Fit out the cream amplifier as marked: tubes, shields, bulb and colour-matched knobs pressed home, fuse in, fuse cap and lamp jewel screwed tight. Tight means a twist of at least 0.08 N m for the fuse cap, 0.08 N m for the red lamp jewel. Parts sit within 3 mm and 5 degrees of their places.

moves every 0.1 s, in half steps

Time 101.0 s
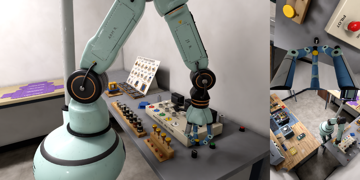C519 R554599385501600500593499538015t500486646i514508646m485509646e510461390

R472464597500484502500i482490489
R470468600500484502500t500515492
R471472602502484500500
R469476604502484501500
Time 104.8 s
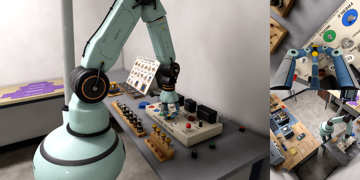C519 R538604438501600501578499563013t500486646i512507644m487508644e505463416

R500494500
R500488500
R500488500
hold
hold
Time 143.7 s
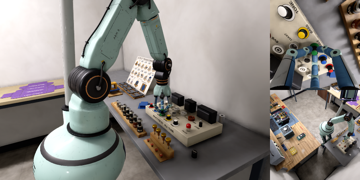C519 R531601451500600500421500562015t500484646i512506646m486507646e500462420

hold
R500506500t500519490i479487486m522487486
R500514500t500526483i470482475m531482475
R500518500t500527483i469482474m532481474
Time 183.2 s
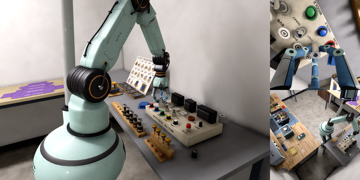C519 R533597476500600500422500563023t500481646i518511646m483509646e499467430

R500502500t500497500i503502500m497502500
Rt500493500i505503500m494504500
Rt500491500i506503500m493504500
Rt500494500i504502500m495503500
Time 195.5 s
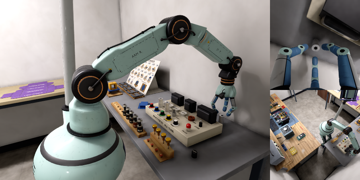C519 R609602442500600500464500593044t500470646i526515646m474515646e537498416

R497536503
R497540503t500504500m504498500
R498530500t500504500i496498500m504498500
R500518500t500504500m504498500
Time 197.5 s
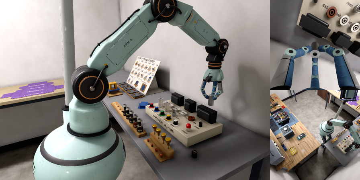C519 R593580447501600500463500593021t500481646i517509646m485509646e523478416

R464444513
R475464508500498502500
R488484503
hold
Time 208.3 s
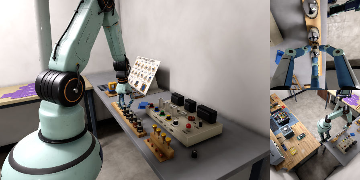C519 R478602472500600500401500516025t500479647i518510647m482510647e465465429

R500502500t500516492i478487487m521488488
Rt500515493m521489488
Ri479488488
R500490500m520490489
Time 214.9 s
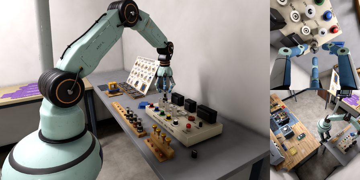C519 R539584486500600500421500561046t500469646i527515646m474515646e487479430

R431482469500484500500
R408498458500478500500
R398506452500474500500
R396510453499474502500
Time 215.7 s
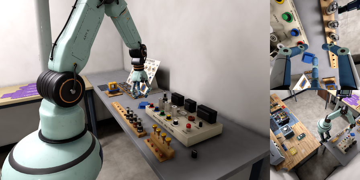C519 R499586468501600500405501531046t500469646i527516646m474515646e467459417

R413524461499478502500
R429528470499482502500
R456532480500488502500
R481526490
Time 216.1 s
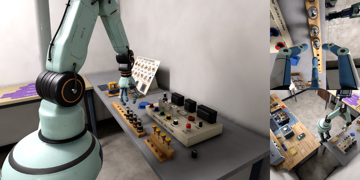C519 R484591461500600500402500518046t500469646i527516646m474515646e463457415

R493516498
hold
hold
hold
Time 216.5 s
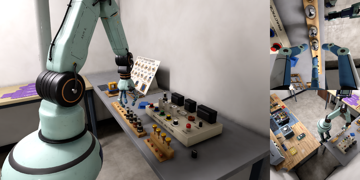C519 R483593461500600500402500518046t500469646i527516646m474515646e464457417

R502510500t500504500i496498500m503498500
R502522500
R502532501t500504500i496498500m503498500
R500538502t500504500i496498500m504498500
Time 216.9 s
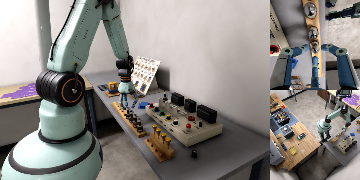C519 R483598461500600500402500518037t500474646i523513646m477513646e466459420

R500532500t500504500i497498500
R500522500t500504500i496498500m504498500
R500510500t500504500i496498500m503498500
Rt500504500i496498500m503498500
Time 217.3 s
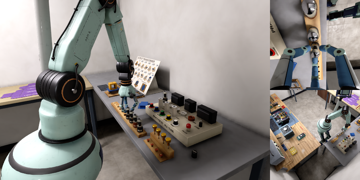C519 R483603461500600500402500518028t500479646i519511646m481511646e468462423

Rt500504500i496497500m504498500
Rt500499500i500499500m501500500
Rt500505497i492495496m508495496
Rt500512494i485491491m515491491
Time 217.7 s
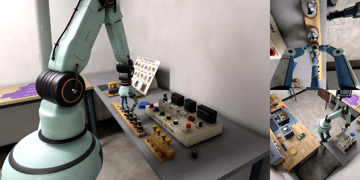C519 R483602461500600500402500518025t500480646i517510646m482510646e468462423

R500498500t500516493i480489488m519489489
R500480500
R504460499
R523440503500506500500
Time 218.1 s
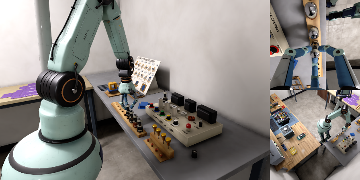C519 R484597461500600500402500519023t500481646i517510646m483510645e466460420

R546428510500514500500
R569430514498522500500
R586438516498526500500
R593450519500528500500
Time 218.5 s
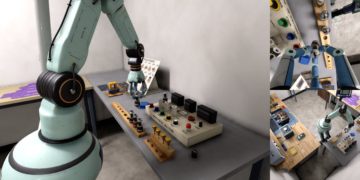C519 R500582464499600500406499535023t500481646i517510646m483510645e466457413

R597454520500530498500
R597460520500530498500
R602464521500530498500
R602472521500530500500
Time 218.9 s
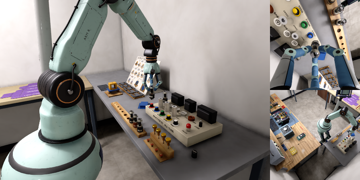C519 R522574469500600500416500555023t500481646i517510646m483510645e473460415

R604480520500532500500
R604496520500532498500
R595514520500530498500
R572538516500522498500
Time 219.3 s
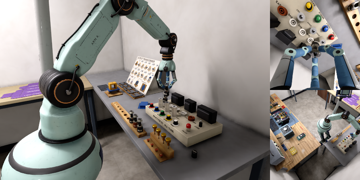C519 R543574473499600499431500573023t500481646i517510646m483510645e484470420

R546556510501514498500
R521552503
R508540500
R500522500
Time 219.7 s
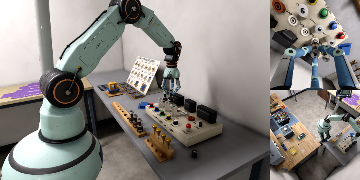C519 R547585474500600500434500575023t500481646i517510646m483510645e491477424

hold
hold
hold
R500502500
R502506500
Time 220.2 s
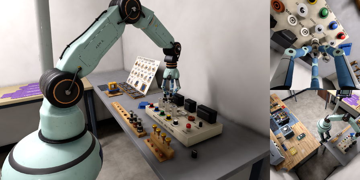C519 R547585474500600500434500575023t500481646i517510646m483510645e491477424

R502508500
R500508500
R500508500
R500508500
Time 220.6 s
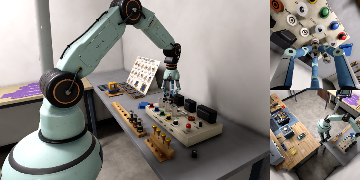C519 R547587474500600500434500575023t500481646i517510646m483510645e491478424

R500508500
R500506500
hold
hold
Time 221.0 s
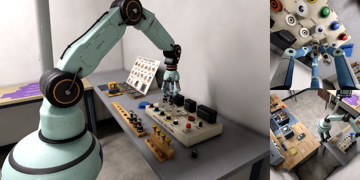C519 R547588474500600500434500575023t500481646i517510646m483510645e492479424

hold
R500508500t500522488i473484481m527485482
R500516500t500528483i466480473m533481475
R500518500m534481474
R500518500
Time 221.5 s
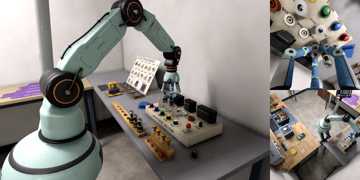C519 R547590474500600500434500575022t500482645i516510645m483510645e492480425

R500524500t500527483i466480472
R500528500
R500528500
hold
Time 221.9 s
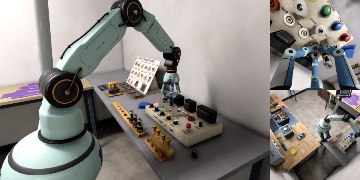C519 R547591474501600501434500575021t500483644i516510645m484510645e493480425

R500520500
R500510500
R500500500
R500494500
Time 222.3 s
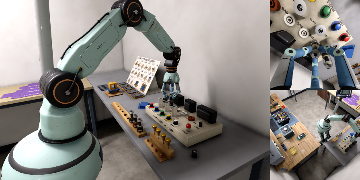C519 R547591474500600500434500575022t500482645i516510645m484510645e492480425

R500492500
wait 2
R500496500t500514493i481488489m519489489
R500500500t500500499i499500500m501500500
Rt500498500i501501500m498501500
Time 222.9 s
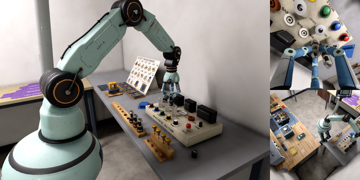C519 R547590474500600500434500575025t500480645i518511646m482511646e492480425

Rt500497500i503502500m497502500
Rt500494500i505503500m495503500
Rt500493501i506503500m494503500
Rm495502501
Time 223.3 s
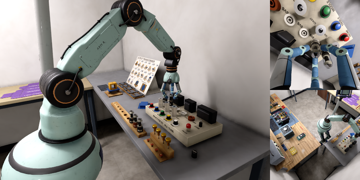C519 R547590474500600500434500575038t500474646i523514646m477514646e492480425

R500494500t500495501i504502501m496502501
R500474500t500496501
R493456498500504500500m498501500
R477450491500512500500i501500500
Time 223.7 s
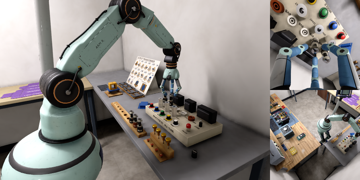C519 R546584473500600500436500577045t500469647i526515647m474515646e491477424

R457458482500526500500
R427476470500542500500
R406496461500554500500
R398508459499560502500
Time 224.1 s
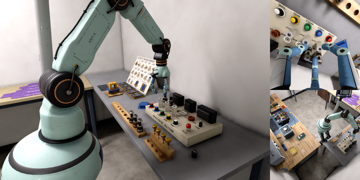C519 R530580466501600500464500593045t500469647i526515647m473515646e481466418

R398514459499560502500
R397518457500560502500
R397520457500560500500
R398522459500560500500
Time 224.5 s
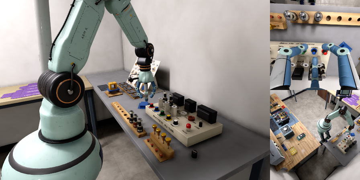C519 R507584457501600500509500600045t500469647i526515647m473515646e470458411

R402526462500558502500
R413530463500554502500
R429534470499544502500
R457532484499526502500
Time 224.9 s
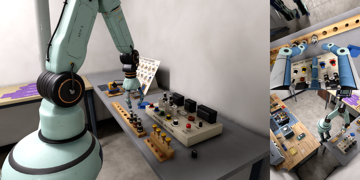C519 R490590450500600500544500590045t500469647i526515647m473515646e464454409

R482526494500510502500
R496514499
hold
hold
hold
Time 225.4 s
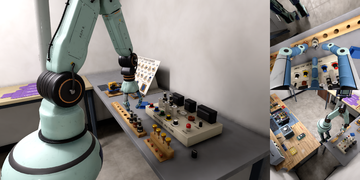C519 R489593450500600500545500589045t500469647i526515647m473515646e465455411

R500512500t500505500i496498500m504498500
R498524499
R498534500t500505500i496498500m504498500
R500538502t500505500i496497500m504498500
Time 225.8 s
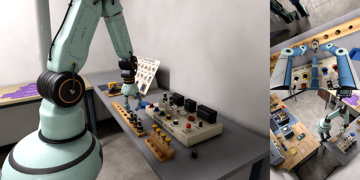C519 R488597449500600500545500589037t500474647i523513647m477513646e467457414

R500534500500502500500t500505500i496497500m504498500
R500522500t500505500i496497500m504498500
R500510500t500505500i495498500m504498500
R500504500t500505500i495498500m504498500
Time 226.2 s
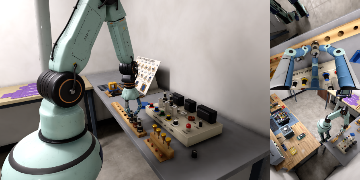C519 R489603450500600500546500589027t500480647i519510647m481511647e470460418

Rt500503499i496498499m503498499
Rt500508496i489493494m511493495
Rt500514493i482489489m518489490
Rt500516492i480488488m520488488
R500496500
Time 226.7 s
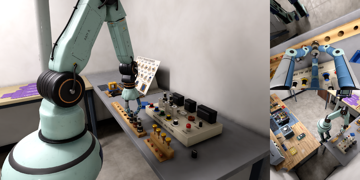C519 R489603450500600500546500589023t500482646i517509646m482510646e470461418

R500480500i481490489
R504460501500498500500
R523438503500492500500
R547426507500486500500
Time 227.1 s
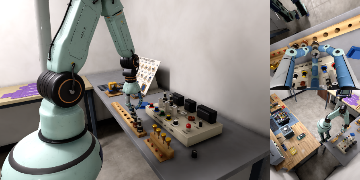C519 R492592450500600500542500591023t500482646i517509646m482511646e467457412

R570430510500480500500
R586442514498476500500
R596448516498472500500
R601454517500472500500
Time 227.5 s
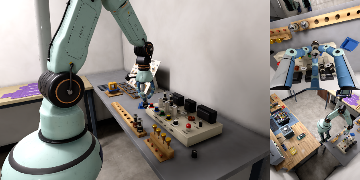C519 R511580453499600500525500597023t500482646i517509646m482511646e468455408

R601460517500472498500
R601466517500470498500
R603470516500470498500
R603478516500470498500
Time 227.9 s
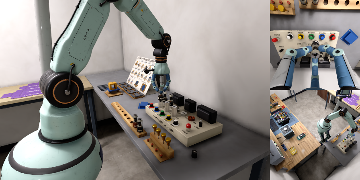C519 R533573457500600500503500600023t500482646i517509646m482511646e476460410

R605496518500470498500
R599514517500472500500
R575538513500478500500
R547556509501486498500
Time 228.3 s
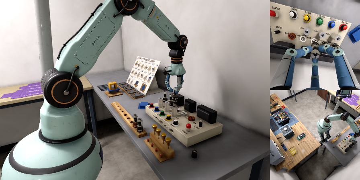C519 R552578460499600500484500599023t500482646i517509646m482511646e489471415

R524554505501494498500
R509542502
R500522500500498498500
hold
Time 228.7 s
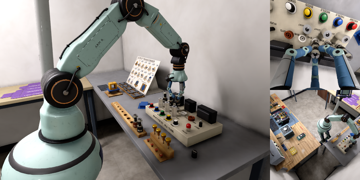C519 R554585460500600500482500598023t500482646i517509646m482511646e493476418

hold
hold
R500504500
R500508500
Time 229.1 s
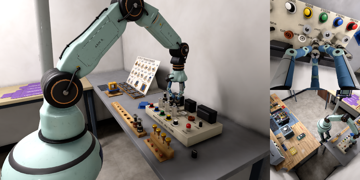C519 R554586460500600500482500598023t500482646i517509646m482511646e493476418

R500508500
R500508500
R500508500
R500508500
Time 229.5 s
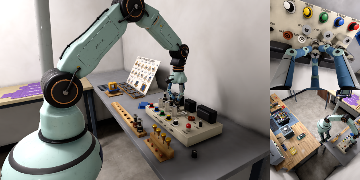C519 R554587460500600500482500598023t500482646i517509646m482511646e494476418

R500506500
R500504500
R500502500
hold
hold
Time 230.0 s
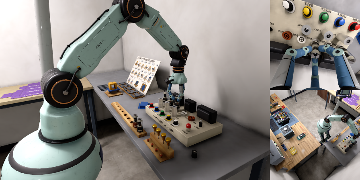C519 R554588460500600500482500598023t500482646i517509646m482511646e494477418

R500508500t500522487i472485480m528483480
R500516500t500528482i465482473m534480473
R500520500t500528482i465481472m535479472
R500520500m535479471
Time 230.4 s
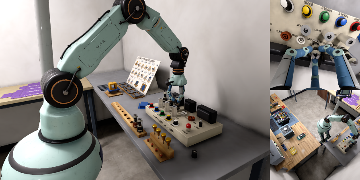C519 R554591460500600500482500598021t500483645i516509645m483511646e495478419

R498524500
R498528500
R500530502m534480474
hold
